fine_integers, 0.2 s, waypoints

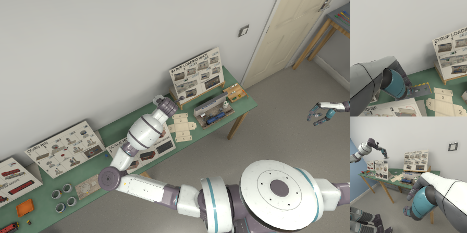R 425 -517 1203, -44 54 -71, 77 64 1, 9, tips 21 37 153, 24 79 155, 9 54 93. L 600 376 1242, 4 -13 -99, -81 -59 4, 0, tips 22 -47 153, 25 -64 155, 9 -55 79. Base. Camera -15 329 2392, 43 -1 -90, -10 -99 -4
42471,-51725,120262,-10184,-21836,-4246,917,2113,3711,15289,2365,7890,15498,862,5447,9289,60004,37586,124171,27184,-13737,1473,0,2197,-4738,15308,2518,-6354,15464,871,-5526,7927,0,0,0

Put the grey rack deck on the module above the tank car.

42467,-51717,120283,-10182,-21837,-4254,908,2096,3724,15287,2362,7890,15495,860,5452,9257,59461,37221,124396,27314,-13518,1478,0,2410,-5636,15025,2530,-6280,15343,868,-5524,7939,1,22,0
